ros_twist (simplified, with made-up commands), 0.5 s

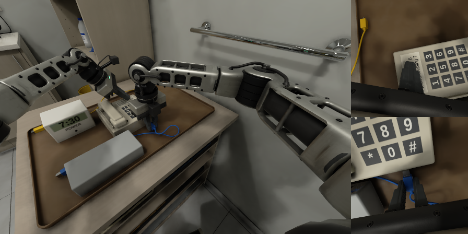R 487 -48 31, 0 0 -100, 42 -91 0, 16. L 649 28 70, 17 -55 -82, -98 -5 -17, 0. Base. Camera 118 -25 386, 72 -22 -66, -30 -95 0

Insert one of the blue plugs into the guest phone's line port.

right_twist: {linear: {x: 0.027, y: 0.012, z: -0.002}, angular: {x: 0.01, y: -0.02, z: 0.00}}
right_gripper: {position: 0.000}
left_twist: {linear: {x: 0.000, y: 0.000, z: 0.000}, angular: {x: 0.00, y: 0.00, z: 0.00}}
left_gripper: {position: 0.000}
cmd_vel: {linear: {x: 0.000, y: 0.000}, angular: {z: 0.000}}
